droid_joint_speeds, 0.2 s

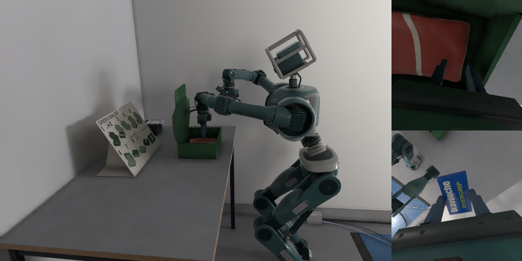R joints 123 64 -100 120 112 -99 -4, 362 -261 165, 1 1 -100, 87 -50 0, 53. L joints 101 -4 -100 62 105 -86 63, 495 -77 66, -1 0 -100, -3 -100 0, 42. Torso joints 259. Base. Camera 232 1535 600, 18 -94 -30, -98 -17 -5

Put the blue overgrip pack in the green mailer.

[0.01, -0.01, 0.00, -0.01, 0.01, -0.01, 0.00, 0.57, 0.39, 0.24, 0.03, 0.31, 0.31, -0.15, 0.05, 0.62, -0.003, 0.000, 0.000, 0.00]
